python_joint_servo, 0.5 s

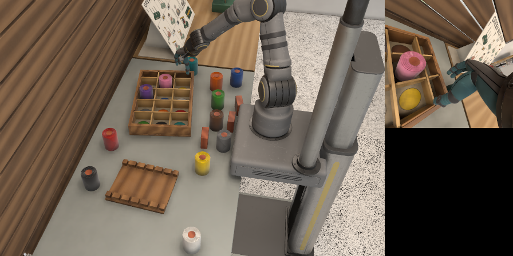R joints 71 26 39 117 98 -20 -99, 433 -280 896, 0 0 -100, 68 -73 0, 63, tips 13 1 104, 18 77 106, 3 77 106. Torso joints 540. Base. Camera 151 1010 1878, 13 -69 -71, -98 -19 0
arm.servo_j([1.240, 0.453, 0.680, 2.047, 1.717, -0.354, -1.732])
arm.gripper.move(0.063)
arm.move_thumb(0.013, 0.001, 0.104)
arm.move_index(0.018, 0.077, 0.106)
arm.move_middle(0.003, 0.077, 0.106)
torso.move(0.540)
base.move(0.000, 0.000, 0.000)

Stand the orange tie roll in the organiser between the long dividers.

arm.servo_j([1.236, 0.457, 0.678, 2.044, 1.712, -0.355, -1.728])
arm.gripper.move(0.064)
arm.move_index(0.018, 0.076, 0.106)
arm.move_middle(0.003, 0.078, 0.106)
base.move(-0.110, -0.002, -0.003)
